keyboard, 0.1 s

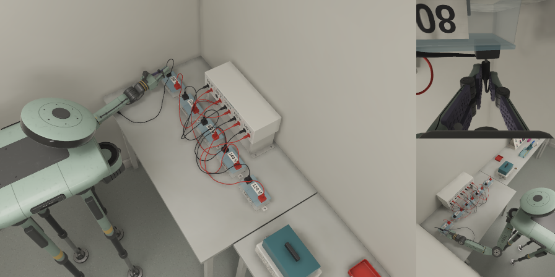R -245 1563 1562, 73 -10 67, -68 2 74, 10. Base. Camera 1669, 0 82 57, 100 0 0

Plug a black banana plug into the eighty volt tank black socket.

> f1 x10
